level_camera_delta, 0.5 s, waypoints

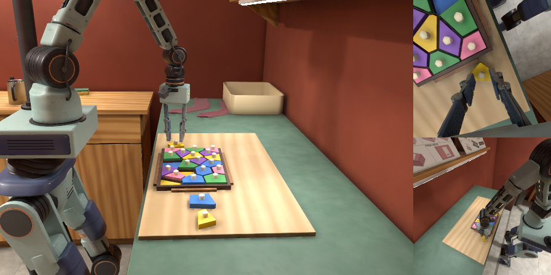R -105 414 1229, 0 100 0, -99 0 13, 34. Base. Camera 477, 1 32 95, 100 -2 0

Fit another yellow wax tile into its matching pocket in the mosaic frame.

R500513500500500499475 B500500500
